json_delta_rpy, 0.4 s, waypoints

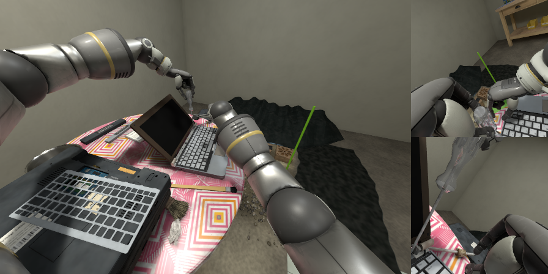R 916 237 67, 33 28 -90, 85 34 41, 7, tips 13 25 105, 13 53 106, 6 37 62, -8 34 55, -18 33 50. L 863 304 185, -7 -31 -95, -81 58 -13, 8, tips 14 -24 104, 14 -51 105, 5 -38 52, -9 -36 47, -18 -35 43. Camera 412 35 387, 72 32 -61, 40 -91 0

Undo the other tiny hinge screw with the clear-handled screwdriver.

{"right": {"position": {"x": 0.2, "y": -0.1, "z": -0.3}, "thumb": {"thumb_x": 0.3, "thumb_y": 0.7, "thumb_z": -0.4}, "index": {"index_x": -0.1, "index_y": 0.2, "index_z": 0.0}, "middle": {"middle_x": 0.0, "middle_y": 0.0, "middle_z": 0.1}, "little": {"little_x": 0.2, "little_y": 0.1, "little_z": 0.0}}, "left": {"position": {"x": 0.6, "y": -1.1, "z": 0.3}, "rotation": {"roll": 1.6, "pitch": 0.0, "yaw": -17.4}, "grip": 0.00, "thumb": {"thumb_x": 0.3, "thumb_y": -17.2, "thumb_z": -5.9}, "index": {"index_x": 2.3, "index_y": 17.1, "index_z": -7.0}, "middle": {"middle_x": 0.0, "middle_y": -0.1, "middle_z": 0.0}, "ring": {"ring_x": -0.3, "ring_y": 0.7, "ring_z": -0.3}, "little": {"little_x": 0.6, "little_y": 0.7, "little_z": 0.8}}}
